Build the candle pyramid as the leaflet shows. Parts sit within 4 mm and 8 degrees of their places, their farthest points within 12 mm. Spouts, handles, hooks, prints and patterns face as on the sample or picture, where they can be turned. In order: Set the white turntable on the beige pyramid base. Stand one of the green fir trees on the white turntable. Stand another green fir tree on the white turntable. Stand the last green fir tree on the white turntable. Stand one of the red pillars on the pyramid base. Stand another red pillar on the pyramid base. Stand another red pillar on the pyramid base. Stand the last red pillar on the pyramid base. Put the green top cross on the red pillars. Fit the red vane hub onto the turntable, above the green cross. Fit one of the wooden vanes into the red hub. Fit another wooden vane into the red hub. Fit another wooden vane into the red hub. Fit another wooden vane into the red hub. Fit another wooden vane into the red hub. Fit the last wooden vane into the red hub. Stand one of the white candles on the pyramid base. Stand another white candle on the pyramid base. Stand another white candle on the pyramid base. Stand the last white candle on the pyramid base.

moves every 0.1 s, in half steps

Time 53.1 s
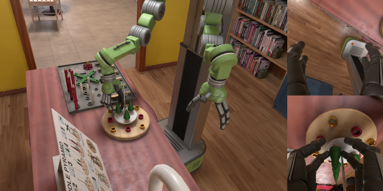C537 R478700487518597483574498568038t518473647i518527646m482520650r482480650e500642567 L573661435500600499423500564126t518574647i518426647m482426647r482574647e579623509

R496506500t500499500i500501500m500501500r500499500
R496502500t500498500i500502500m500501500r500498500
R492486503t500497500i500503500m500502499r500498499
R489464506t500496500i500504500m500502499r500497499
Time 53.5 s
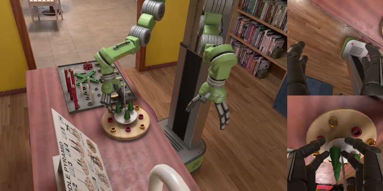C537 R478699488518597482574498568041t518471647i518529647m482522650r482478650e500642567 L573661435500600499423500564126t518574647i518426647m482426647r482574647e579623509

R478446511503504503500t500498500i500502500m500504499r500497499
R466440514505508504500t500501500i500500501m500506498r500494498
R438444520508512507500t500503500i500498500r500495498e488484487 Le507500492
R410452524510514508500t500503500i500496500r500497498
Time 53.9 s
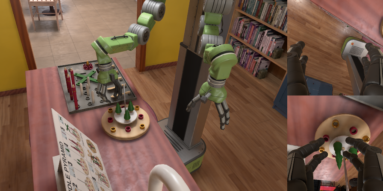C537 R473688490515597483576499565044t518470647i518531647m482526648r482474648e498640567 L573661435500600499423500564126t518574647i518426647m482426647r482574647e579623509

R390456527511514509500t500502500m500501499
R383460528512514507500
R385460529511516509500r500501500
R390462527511516509500
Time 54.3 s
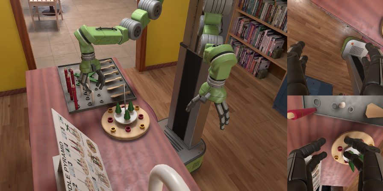C537 R449677498507599491584499555038t518473647i518527647m482527647r482472647e487631564 L573661435500600499423500564126t518574647i518426647m482426647r482574647e579623509

R398466523510514508500
R410470520509512506500
R424478517509510506500
R437482511507508505500
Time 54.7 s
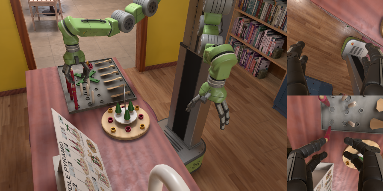C537 R430670503503600497588499547038t518473647i518527647m482527647r482473647e477620562 L573661435500600499423500564126t518574647i518426647m482426647r482574647e579623509

R454490507505506504500
R466494504
R480500501
hold
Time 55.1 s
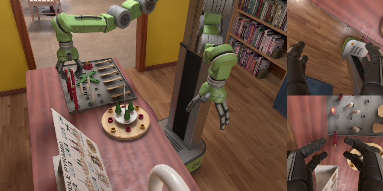C537 R424667505501600499589500545038t518473647i518527647m482527647r482473647e473615561 L573661435500600499423500564126t518574647i518426647m482426647r482574647e579623509

hold
hold
R495522496502500501500t500505500i500495500m500495500r500505500
R496540494
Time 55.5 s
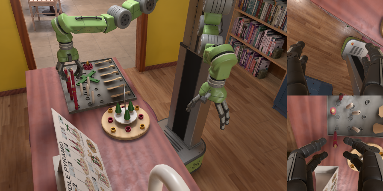C537 R424670505500600500589500545034t518475647i518525647m482525647r482475647e473616561 L573661435500600499423500564126t518574647i518426647m482426647r482574647e579623509

R495550496501500503500t500505500i500495500m500495500r500505500
R495548496t500503499i500496499m500496499r500504499
R494542498t500508498i500489497m500489497r500511497
R493530497t500501500i500498500m500498500r500502500
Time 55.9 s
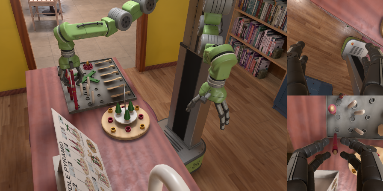C537 R424678505499600500589501545019t518482645i518517645m482517645r482483645e474618561 L573661435500600499423500564126t518574647i518426647m482426647r482574647e579623509

Ri500502501m500502501r500498501
hold
Rt500498501
hold
Rt500502500i500497500m500498500r500503500
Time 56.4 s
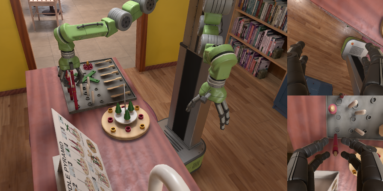C537 R424678505499600500589501545026t518479647i518521647m482521646r482480647e474619561 L573661435500600499423500564126t518574647i518426647m482426647r482574647e579623509

Rt500506500i500495500m500495500r500505500
Ri500495500r500505500
R494506498t500505500i500495500m500495500r500505500
Rt500505500i500495500m500495500r500505500
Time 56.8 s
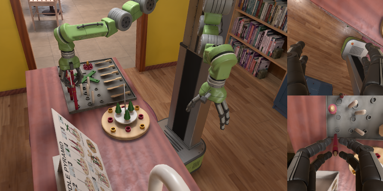C537 R424678505499600500589501545013t518486647i518515647m482516646r482485647e474619561 L573661435500600499423500564126t518574647i518426647m482426647r482574647e579623509

Rt500505500i500495500m500495500r500505500
Rt500505500i500495500m500495500r500505500
Rt500505500i500495500m500495500r500505500
Rt500505500i500495500m500498500r500503500
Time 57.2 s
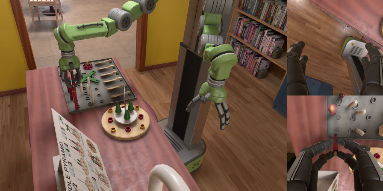C537 R424678505499600500589501545001t518492647i518509647m482512647r482489647e474619561 L573661435500600499423500564126t518574647i518426647m482426647r482574647e579623509

Rt500505500i500495500m500500499r500500499
R493504497t500502499i500497498m500495498r500505498
R493490495t500506496i500490495m500487495r500513495
R496472494t500502498i500496497m500493498r500507498
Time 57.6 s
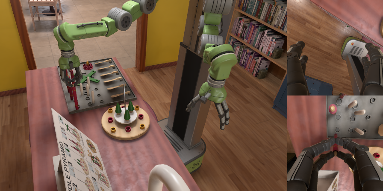C537 R424676504499600500589501545000t518495646i518507646m482511646r482490647e474618561 L573661435500600499423500564126t518574647i518426647m482426647r482574647e579623509

R503458493502494501500
R516454487502488501500
R541456473500480500500
R568466461500476500500
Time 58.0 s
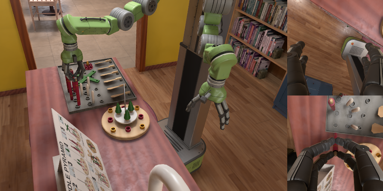C537 R431666501498600500584502554000t518494646i518507646m482511647r482490647e477618560 L573661435500600499423500564126t518574647i518426647m482426647r482574647e579623509

R585470450501470498500
R594474445501468498500e561506467 Le507500492
R593490447501468498500
R589512450501470498500
